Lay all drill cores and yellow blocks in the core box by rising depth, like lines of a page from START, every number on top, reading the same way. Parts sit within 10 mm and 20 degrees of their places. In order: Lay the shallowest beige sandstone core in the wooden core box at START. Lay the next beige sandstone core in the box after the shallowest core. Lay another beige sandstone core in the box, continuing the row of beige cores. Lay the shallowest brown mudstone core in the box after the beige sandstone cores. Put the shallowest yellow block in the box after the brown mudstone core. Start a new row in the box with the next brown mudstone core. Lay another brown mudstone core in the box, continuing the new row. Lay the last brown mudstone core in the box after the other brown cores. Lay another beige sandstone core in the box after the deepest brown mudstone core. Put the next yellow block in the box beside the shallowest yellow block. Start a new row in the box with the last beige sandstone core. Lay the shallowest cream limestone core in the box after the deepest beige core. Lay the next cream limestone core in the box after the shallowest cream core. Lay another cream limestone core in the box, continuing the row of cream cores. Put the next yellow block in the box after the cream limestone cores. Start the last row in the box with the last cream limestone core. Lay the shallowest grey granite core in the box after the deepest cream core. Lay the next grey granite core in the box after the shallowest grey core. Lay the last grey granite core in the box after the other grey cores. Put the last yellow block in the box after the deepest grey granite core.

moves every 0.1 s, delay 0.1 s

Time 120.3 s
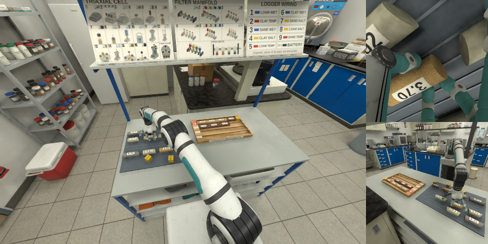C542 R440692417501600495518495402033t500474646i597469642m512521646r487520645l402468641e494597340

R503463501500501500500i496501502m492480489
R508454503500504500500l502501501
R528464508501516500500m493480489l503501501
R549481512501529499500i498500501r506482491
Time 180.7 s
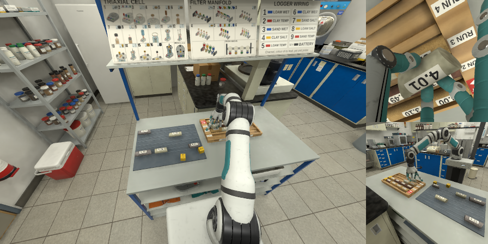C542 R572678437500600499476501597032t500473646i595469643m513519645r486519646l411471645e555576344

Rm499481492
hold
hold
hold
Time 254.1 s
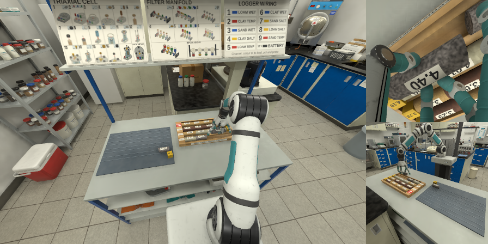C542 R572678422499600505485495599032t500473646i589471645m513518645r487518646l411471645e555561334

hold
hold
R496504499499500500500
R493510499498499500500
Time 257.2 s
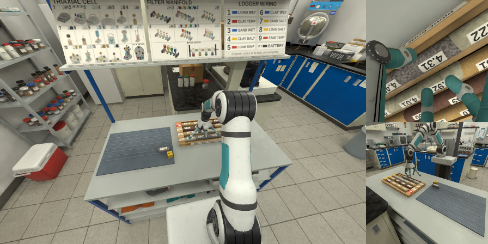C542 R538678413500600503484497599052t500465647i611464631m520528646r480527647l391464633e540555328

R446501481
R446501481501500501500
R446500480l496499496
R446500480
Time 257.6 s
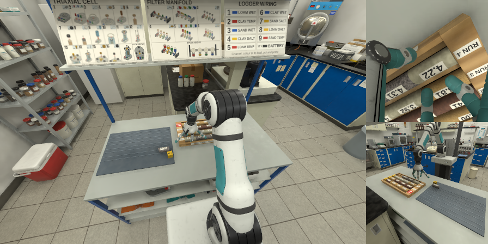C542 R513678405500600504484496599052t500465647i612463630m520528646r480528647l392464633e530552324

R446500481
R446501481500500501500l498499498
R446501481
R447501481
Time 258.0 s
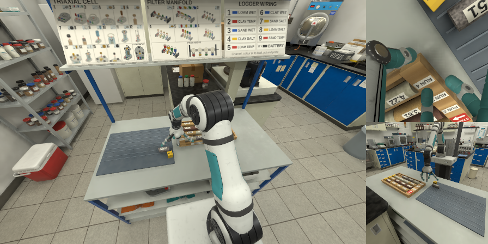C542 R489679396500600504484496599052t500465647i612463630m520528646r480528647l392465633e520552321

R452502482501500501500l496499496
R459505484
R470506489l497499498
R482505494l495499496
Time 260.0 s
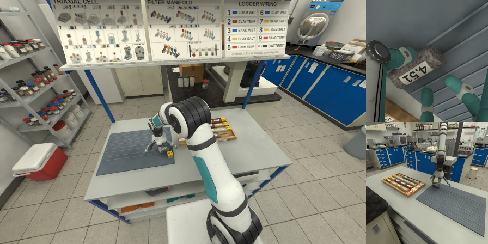C542 R462687388500600505484495599052t500465647i612463630m520528646r480528647l388464629e507558321

R501513499t500506498i498501501m497496499r504495498l503501503
R501506499t500499500i500500499m500501500r500499500l499500500
Rt500503499i499500500m499498499r502498499l501500501
Rt500498501i502499498m501501501r498502501l499500499
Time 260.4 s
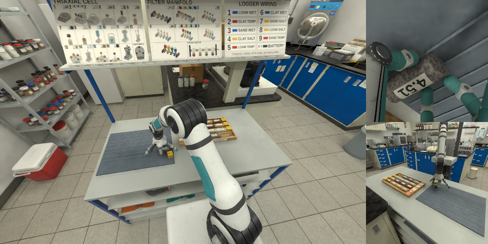C542 R462693388500600505484495599046t500469645i611464631m519526646r482524646l388464630e505561323

Rt500501501m499498501r501499501
Rt500502501m498498501r502498501
Rt500504500m497496500r503496500
Rt500505500m497496500r503496500
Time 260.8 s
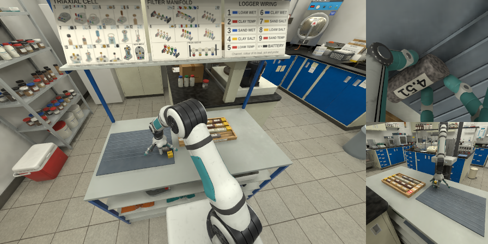C542 R462693388500600505484495599045t500469646i612463629m518525647r482524647l390464632e505561323

Rt500499500m497496500r503496500
Rt500499500m497496500r501498500
Rm497496500r500500499
Rm498498500
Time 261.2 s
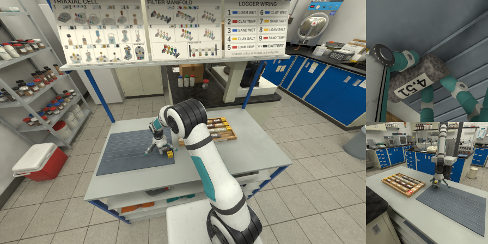C542 R462692388500600505484495599038t500470647i613463629m515521647r485521647l390464632e505561323

Rt500510496i499501502m496494496r505492496l499499499
Rt500519491i497501503m491487491r510486492l502500501
Rt500524487i494502505m488482488r513482489l505501504
Ri494502505l506502505
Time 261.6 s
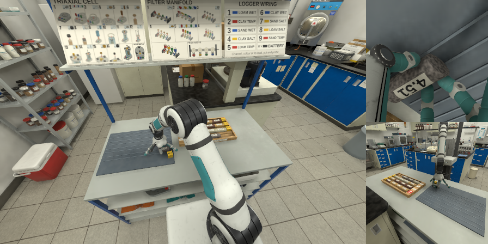C542 R462693388500600505484495599032t500472646i611464631m512519645r487519645l391464633e505561323

Ri494502505m492483490r509483490l506502505
Ri494502505r508483491l506502505
Ri494502504m493483491l506502504
Ri494502504r507483491
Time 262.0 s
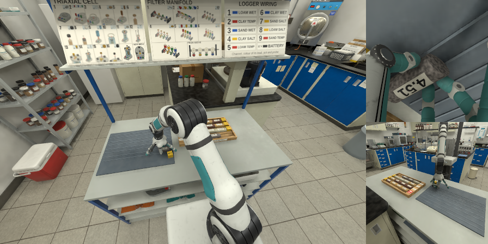C542 R462693388500600505484495599031t500473646i603467637m511519645r489519645l398467638e505561323

Ri494502504
R501494499t500523487i493502504l504501502
R501486499i493502504m494483490l505502503
R502473498i494502503r507482490l505502503
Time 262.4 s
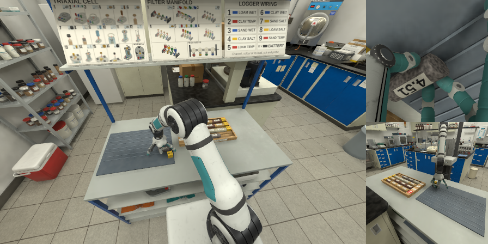C542 R462691388500600505484495599031t500473646i595469642m511518645r489518645l403468641e506560323

R503458498i495502503m494483491r506482490l504502502
R516458502
R536471508m495483491l503501501
R551485514
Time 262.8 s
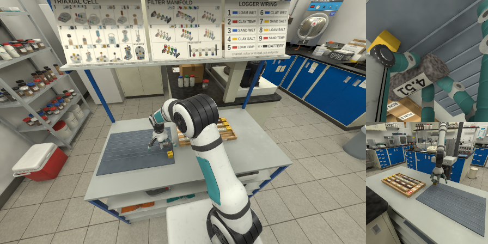C542 R467676389499600506484494599031t500472646i590471645m511518645r489518645l408471644e511553317

R556494517
R558499517m496482491r506482490l501500501
R558500516
R558500516
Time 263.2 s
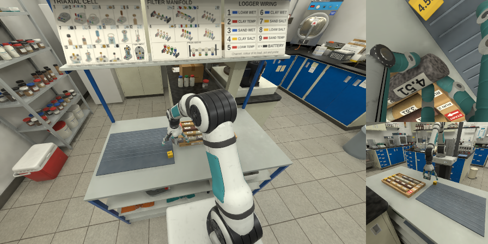C542 R491674396499600505484495599031t500472646i589471645m512518645r489518645l410471645e521549318

R558500517m496482491r505481490
R558500517
R558500516
R558500516
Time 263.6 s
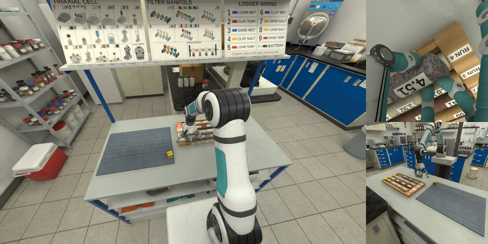C542 R517675404499600505484495599031t500472646i589471645m512518645r489518645l411471645e531549321

R558500517m497482491r504481490l500500499
R558500517
R557500517
R557500516
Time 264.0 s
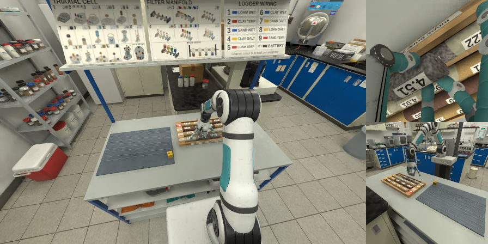C542 R542676411499600505484495599031t500472646i589471645m512518645r489518645l411471645e541552325

R558500516t500524486m498482492r503481490
R558500516
R557500517
R554501516
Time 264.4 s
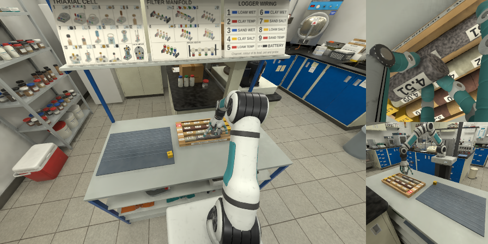C542 R567676419499600505484495599031t500472646i589471645m512517645r488518645l411471645e551557330

R549502514
R539503510
R526503506
R514502503501501499500t500525486m499482492r502481490l500500501
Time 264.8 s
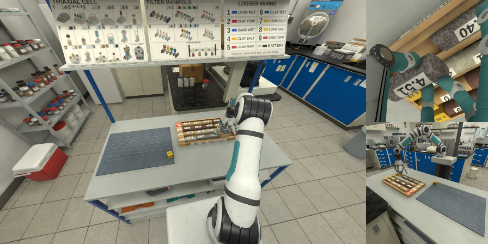C542 R587678424499600505484495599031t500472646i589471645m512517645r488518645l411471645e561565335

R505500501
hold
hold
hold
Rt500524487m500482493r501481491
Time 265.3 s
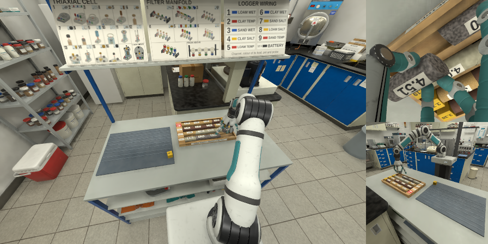C542 R589679425499600505485494599031t500472646i589471645m512517645r488517645l410471645e563567336

R499498499
R498498499
hold
hold
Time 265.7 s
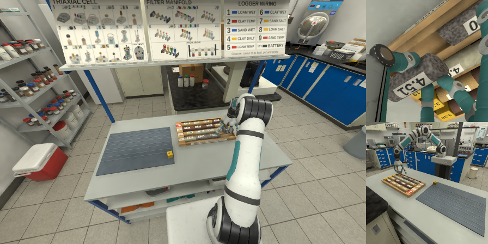C542 R589679425500600506485494599031t500472646i589471645m513517646r488517645l411471645e562567336

hold
R498505499498501500500
R495512500497501500500t500525486m501482492r500480491l500500499
R493517500498501499500
R493518498499501499500
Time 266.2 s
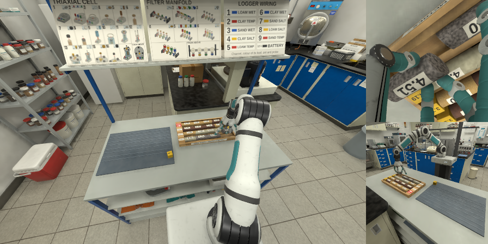C542 R588682425499600503486497599031t500472646i589471645m513517646r488517645l411471645e562569338

R492518497
R493516498
R494511498
R495505498
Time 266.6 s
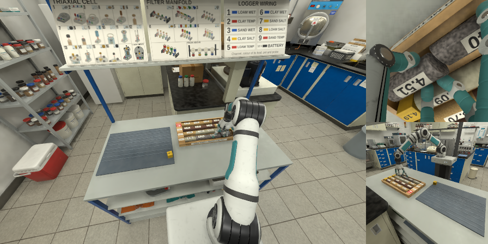C542 R585690425500600502486498599031t500472646i590470645m513517645r488517645l411471645e562572341

R497501499m502483493r499480491l500500501
hold
hold
Rt500513494i500501500m499493497r502492496l501500500
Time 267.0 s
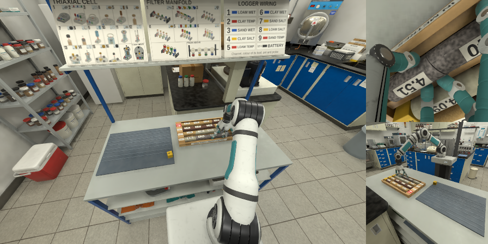C542 R584692425500600502486498599031t500472646i590469645m513517645r488517645l410471645e561573341

Rt500501500i500501500m500499500r501500500l500500499
R499498499t500499500i500501500m501500500r499500500
Ri500501500m501500500r499500500
R499497499t500500499i500501500m501500499
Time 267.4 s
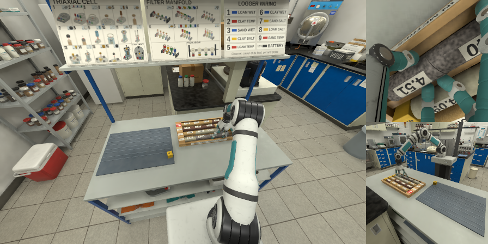C542 R583692425500600502486498599034t500470647i589468645m513518646r488519646l411471645e561573341

R499495499t500499500m502501500r499501500
R500488499t500496500i501501500m503503500r497503500
R499479498500499500500t500497500
R491470494500492500500i506499497m503504500r497503500l494498498
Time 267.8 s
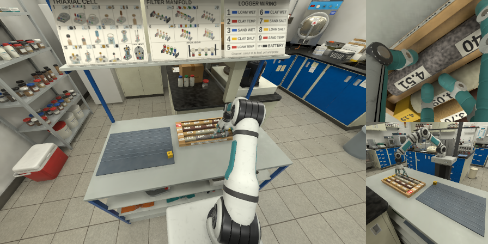C542 R583688425500600502486498599039t500467646i590469645m515520646r486520645l410471644e561571340

R480466490500482500500i513497492m503505501r497504501l489496494
R466477484499470500500t500498500i516496489m504506501r496506501l487496492
R456492478499460499500t500499500i513497491r496505501l487496491
R451500476500456499500i510497493l489497492
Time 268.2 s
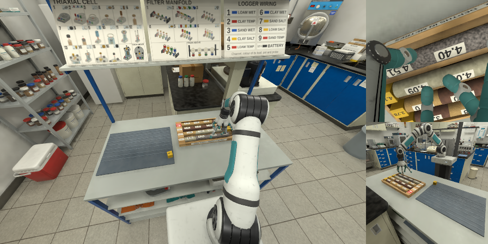C542 R572678420500600502453498588049t500465646i603466637m518526646r482525646l399467638e556562334

R450500476500455500500i506498495l491497493
R451500476499455500500i504499496m501501500
R451500476499455500500
R451501476500456500500i502499498
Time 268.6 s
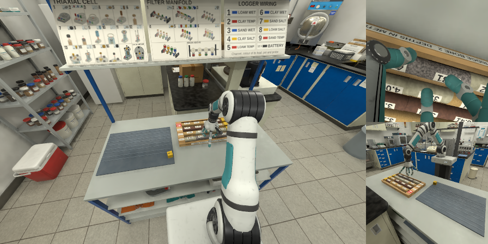C542 R550678409500600501407500538052t500465646i611464631m520528647r480527647l388464630e546554328

R451501476500456500500
R452500476499455500500
R452500476499455500500
R452500476500455500500
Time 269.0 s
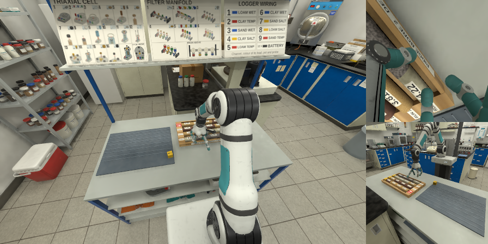C542 R528679399500600501405501470053t500465646i612463629m520528647r480528647l387463629e538550322

R451501476500455500500
R452501476499456500500
R452501476499456501500
R452500477499455501500
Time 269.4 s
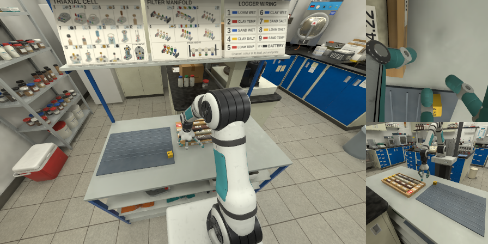C542 R506679389501600500446501416053t500465646i612463629m520528647r480528647l387463629e529547317

R453500477500456501500
R456500478500459501500
R462500480499464500500
R472500486499473500500
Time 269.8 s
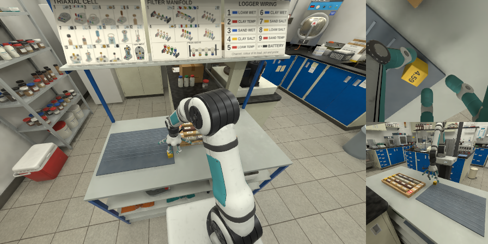C542 R486680380500600500508500400053t500465646i612463629m520528647r480528647l387463629e521547314

R482500491500483501500
R492499495500492501500
hold
hold
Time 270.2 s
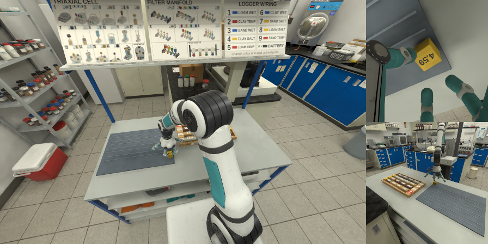C542 R479680376501600500531500405053t500465646i612463629m520528647r480528647l387463629e517548312

hold
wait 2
R503499500
hold
hold
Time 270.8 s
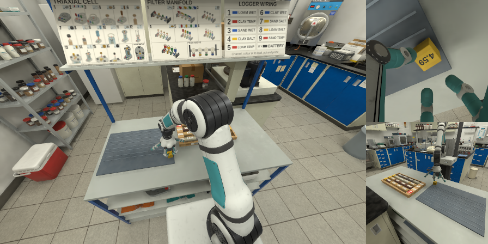C542 R479680376500600500530500405053t500465646i612463629m520528647r480528647l387463629e517548312

hold
R501505499
R501512500
R501516500
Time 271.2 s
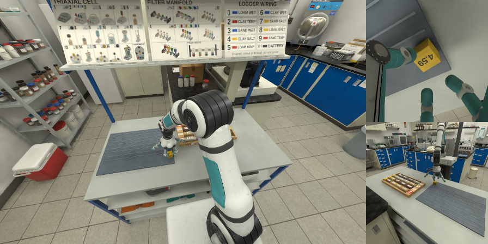C542 R479681376500600500530500405053t500465646i612463629m520528647r480528647l387463629e517548313

R502518500t500501500m499499500r501499500
R502516499t500502499m499498499r501498499
R501512499t500505498i498501503m497496498r503496498l502501502
R501506499t500499500i501500500m499500500r501500500l500500499
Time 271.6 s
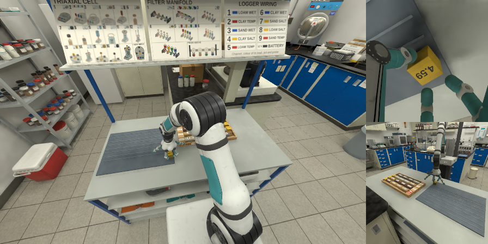C542 R479689377500600500530499405051t500466646i612463629m520527647r481527647l387463629e515551317

R501501499t500501500i499501501m499499500r501499500l501500500
Rt500504499i497501503m498497499r502497499l503501502
Rt500499501i501500499m500500501r500500501l498499499
Rt500501501i503499497m499498501r501498501
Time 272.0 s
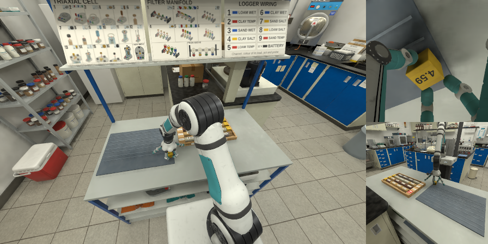C542 R479691376500600500530500405045t500469645i610464632m518525646r482525646l390464631e514552318

Rt500502501m499498501r501498501
Rm497496500r503496500
Rt500504500m497496500r503496500
Rt500504500m497496500r503496500
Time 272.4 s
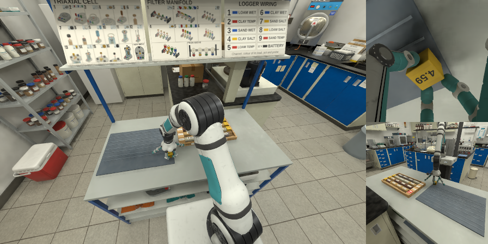C542 R479690376500600500530500405039t500471646i610464632m516522647r484522647l387463629e514552318

Rt500499500m497496500r503496500
Rt500501499m499498499r501498499
Rt500505498i501500499m498497498r502496498l502501502
Rt500510496i498501502m497495497r503495497l506502505
Rt500510496i495502504r503494497l506502505
